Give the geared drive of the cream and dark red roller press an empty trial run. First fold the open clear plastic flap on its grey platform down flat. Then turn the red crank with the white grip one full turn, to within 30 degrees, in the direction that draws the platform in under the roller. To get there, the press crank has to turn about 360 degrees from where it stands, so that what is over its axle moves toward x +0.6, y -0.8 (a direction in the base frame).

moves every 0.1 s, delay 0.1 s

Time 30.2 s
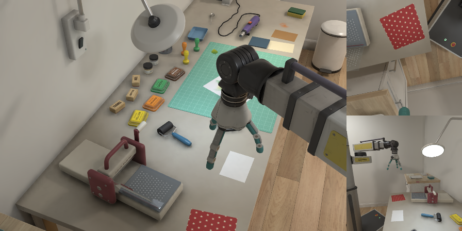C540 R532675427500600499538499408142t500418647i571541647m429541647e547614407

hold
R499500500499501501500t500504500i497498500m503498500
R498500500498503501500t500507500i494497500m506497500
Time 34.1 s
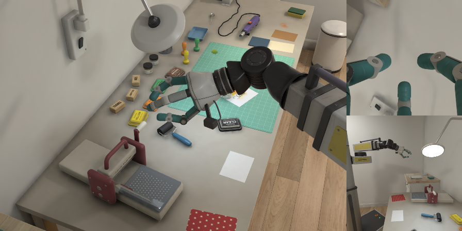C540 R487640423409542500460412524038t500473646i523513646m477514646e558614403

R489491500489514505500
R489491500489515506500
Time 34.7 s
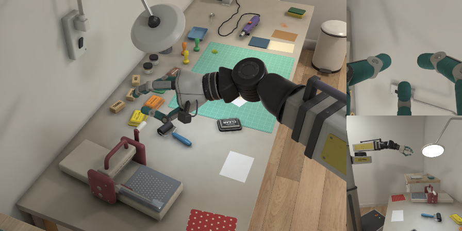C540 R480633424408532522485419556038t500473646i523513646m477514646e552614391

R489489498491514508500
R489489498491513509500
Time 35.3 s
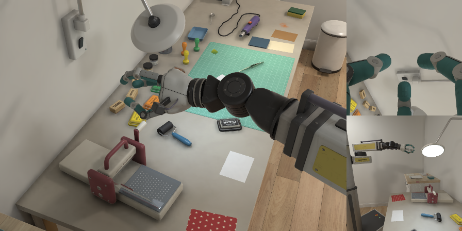C540 R474627423411522540514430570038t500473646i523513646m477514646e547614382

R497495498498503503500
R499498499
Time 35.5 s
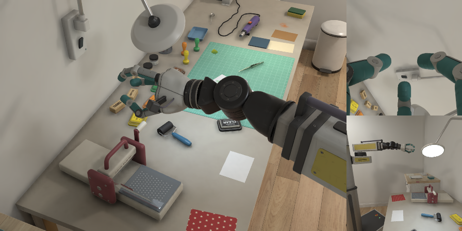C540 R473626423412519543519432570038t500473646i523513646m477514646e546614380

R500500500500500500500
R499500500
hold
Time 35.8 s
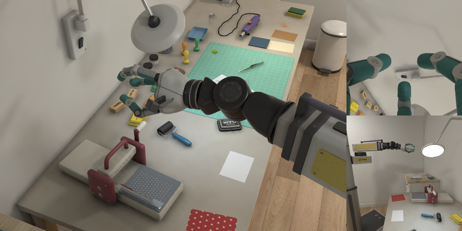C540 R473626423412519543519432571038t500473646i523513646m477514646e546614380

R500501500
R500503500e500504500
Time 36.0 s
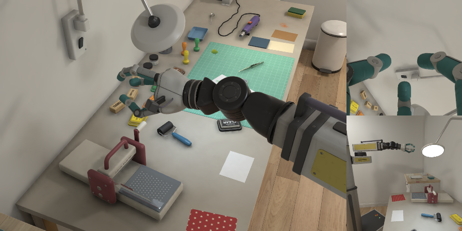C540 R472626423412519543519432571038t500473646i523513646m477514646e545614380

R500507500e500508500
R500511500e500512499
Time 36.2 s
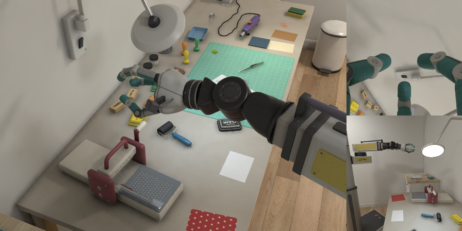C540 R473626423412519543519432571038t500473646i523513646m477514646e546614380

R500515500e500515500
R500518500e500519499
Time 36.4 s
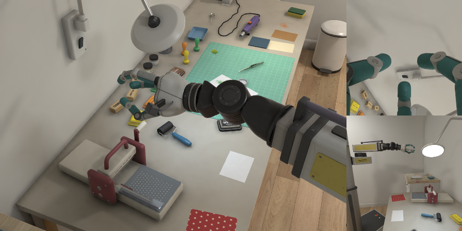C540 R473628423412519543519432571038t500473646i523513646m477514646e545617380

R500522500e500521500
R500525500e500522500
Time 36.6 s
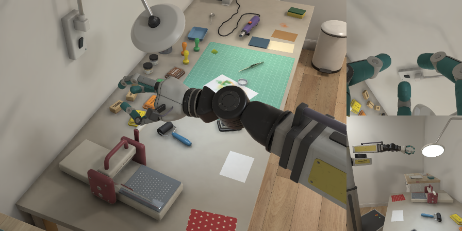C540 R473632423412519543519432571038t500473646i523513646m477514646e545620380

R500528500e500523500
R500529500e499523500
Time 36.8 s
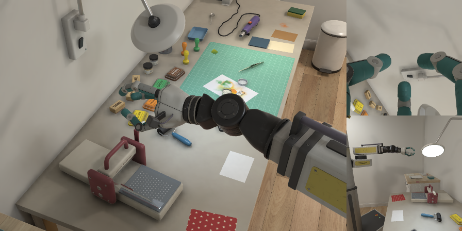C540 R473637423412519543519432571038t500473646i523513646m477514646e545625380

R500527499e500523500
R500526500e500523500
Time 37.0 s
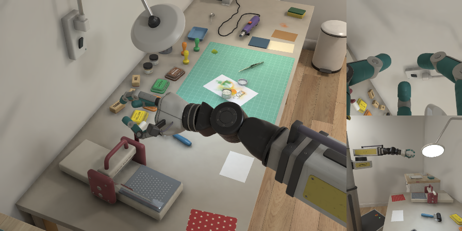C540 R473644423412521543518432571038t500473646i523513646m477514646e545633380

R500525500e500523500
R500524500e500523500
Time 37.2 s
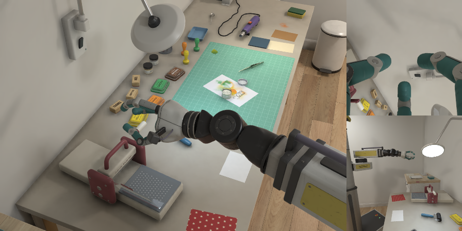C540 R473648422412521543518432571038t500473646i523513646m477514646e545635380

R500525500e500523500
R500526500e500523500
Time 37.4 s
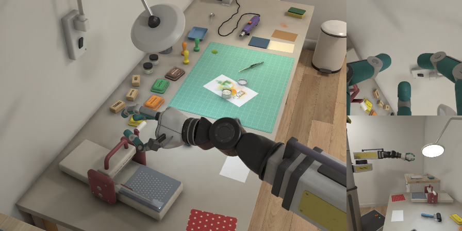C540 R473653423412521543518432571038t500473646i523513646m477514646e545640380

R500526500e500523500
R500526500e500523500
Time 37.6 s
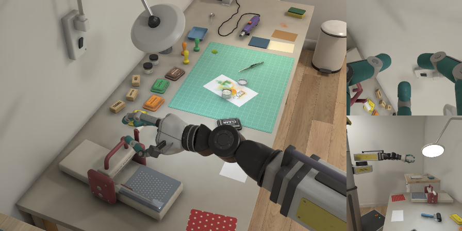C540 R473658423412521543518432571038t500473646i523513646m477514646e545645380

R500526500e500523500
R500524500e500523500
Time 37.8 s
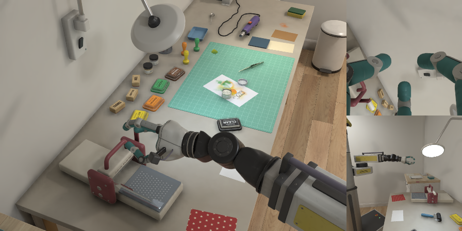C540 R473663423412521543518432571038t500473646i523513646m477514646e545650380

R500524500e500523500
R500525500e500523500
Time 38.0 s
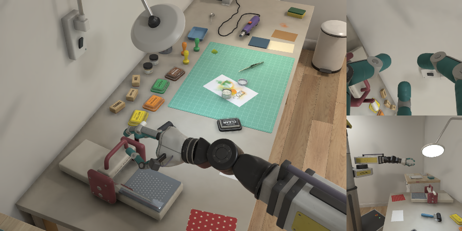C540 R472668423412521543518432571038t500473646i523513646m477514646e545655380

R500526500e500523500
R500526500e500523500
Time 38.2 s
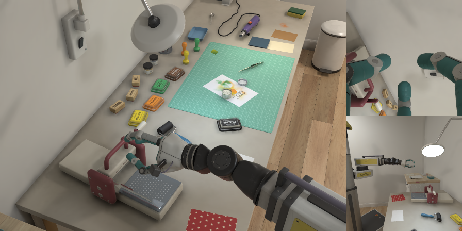C540 R473674423412521543518432571038t500473646i523513646m477514646e545663380

R500525500e500523500
R500525500e500523500
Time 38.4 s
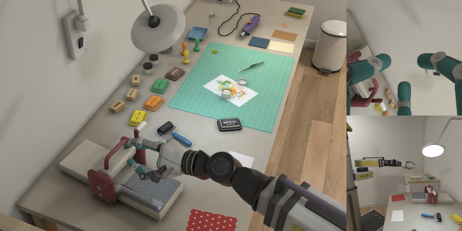C540 R473678423412521543518432571038t500473646i523513646m477514646e545665380

R500525500e500523500
R500525500e500523500
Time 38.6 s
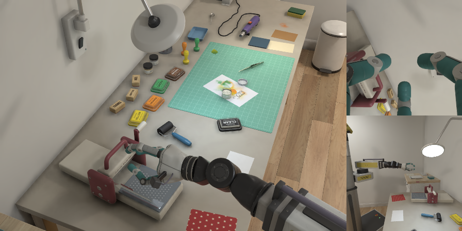C540 R473684423412521543518432571038t500473646i523513646m477514646e545673380

R500526500e500523500
R500525500e500523500
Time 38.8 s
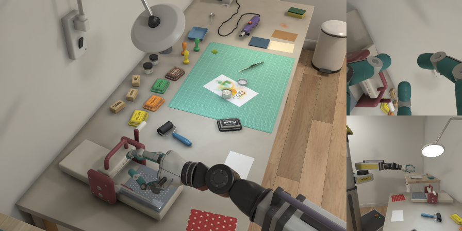C540 R473689423412521543518432571038t500473646i523513646m477514646e545678380

R500525500e500523500
R500526500e500523500
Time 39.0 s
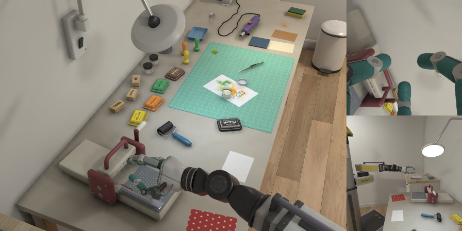C540 R472694423412521543518432571038t500473646i523513646m477514646e545683380

R500525500e500523500
R500524500e500523500
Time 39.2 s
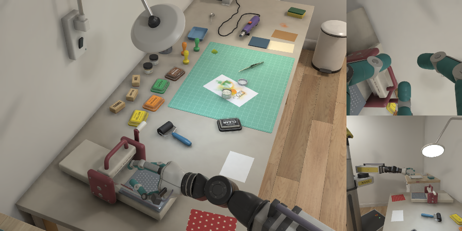C540 R473698423412521543518432571038t500473646i523513646m477514646e545685380

R500525500e500523500
R500525500e500523500
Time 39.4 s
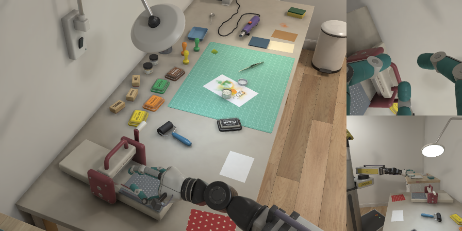C540 R472704423412520543519432571038t500473646i523513646m477514646e545693380

R500524500e500523500
R500521500e501523499
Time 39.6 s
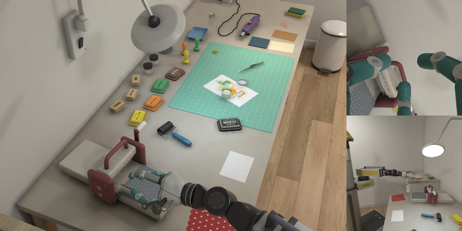C540 R472708423412521543518432571038t500473646i523513646m477514646e545695380

R500517500e501520499
R500513500e501514499
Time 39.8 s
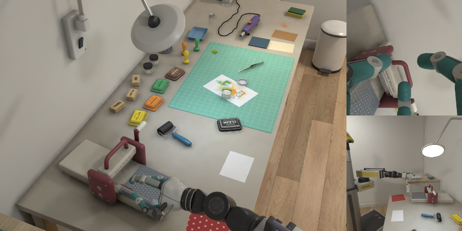C540 R472713423412519543519432571038t500473646i523513646m477514646e545702380

R501508500e500509499
R500505500e500505500
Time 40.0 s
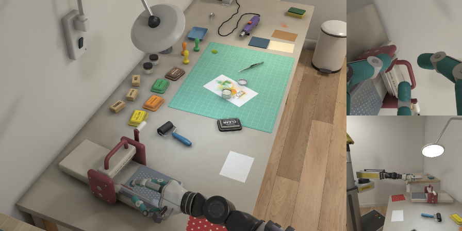C540 R472715423412519543519432571038t500473646i523513646m477514646e545703380

hold
R500500500
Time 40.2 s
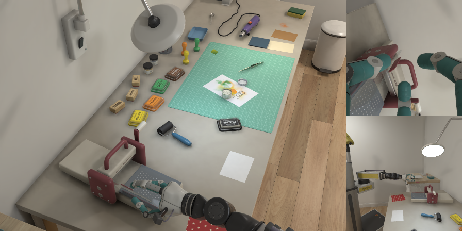C540 R473717423412519543519432571038t500473646i523513646m477514646e545705380

hold
hold
hold
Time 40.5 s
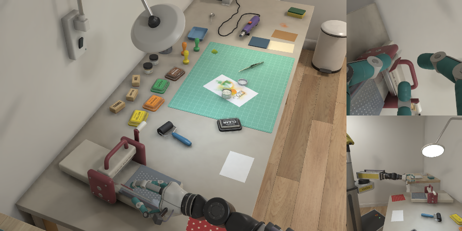C540 R473716423412519543519432571038t500473646i523513646m477514646e546705380

R498501501501500499500
R495503503503499497500
R490505507505497494500
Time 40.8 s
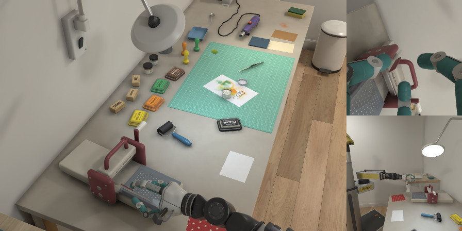C540 R472717423412519543519431570038t500473646i523513646m477514646e545705380

R487507511506496493500
R484508513505497493500
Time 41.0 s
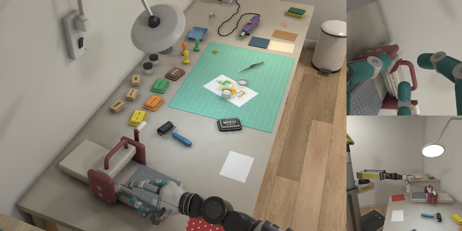C540 R471718424412521542515428568038t500473646i523513646m477514646e544705382

R485508514503498494500
R493505516
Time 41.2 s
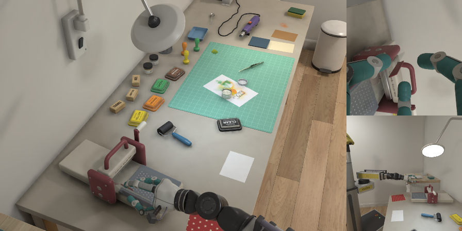C540 R466720427412525540509425565038t500473646i523513646m477514646e538705387

R502501518
R509499520
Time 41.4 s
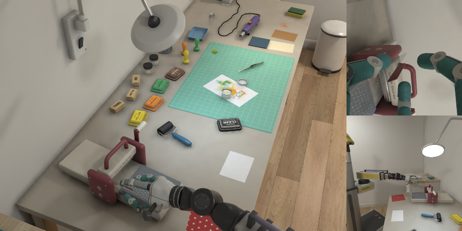C540 R465721430412526540507424565038t500473646i523513646m477514646e538705389

R512499523500501500500
R515501525499501500500
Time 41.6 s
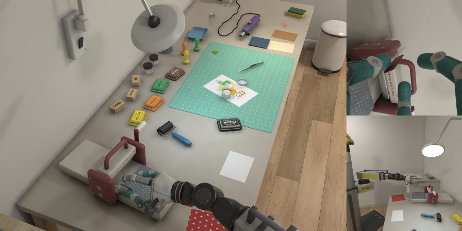C540 R467721434412526540507424565038t500473646i523513646m477514646e539705392

R515502526497501500500
R514503524492503502500
